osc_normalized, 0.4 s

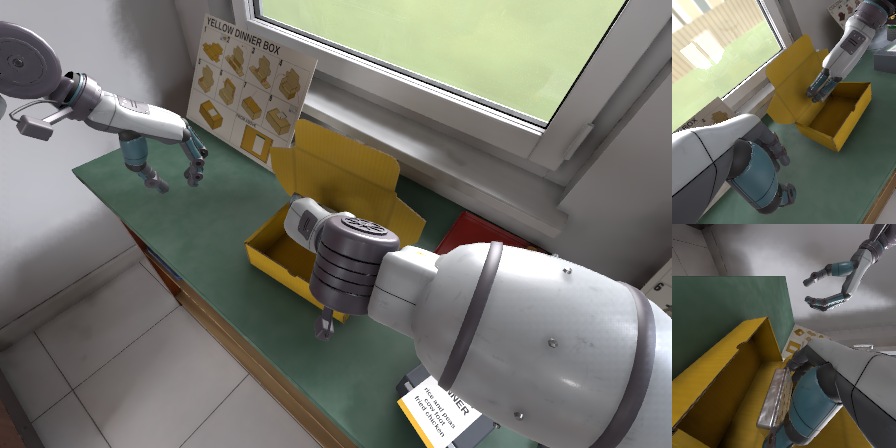R 852 57 900, 67 -25 -70, 37 93 2, 98, tips 20 -1 154, 29 120 155, 6 115 155. L 841 356 944, 0 0 -100, -73 69 0, 30, tips 21 -33 153, 30 -83 155, 6 -83 155. Base. Camera 487 -17 1347, 64 12 -76, 26 -97 6

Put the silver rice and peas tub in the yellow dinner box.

[0.036, -0.004, -0.268, 0.000, 0.000, 0.000, -0.40, 0.000, 0.000, 0.000, 0.000, 0.000, 0.000, 0.000, 0.000, 0.000, 0.000, 0.000, 0.000, 0.000, 0.000, 0.000, 0.50, 0.000, 0.000, 0.000, 0.000, 0.000, 0.000, 0.000, 0.000, 0.000, 0.000, 0.000, 0.000]
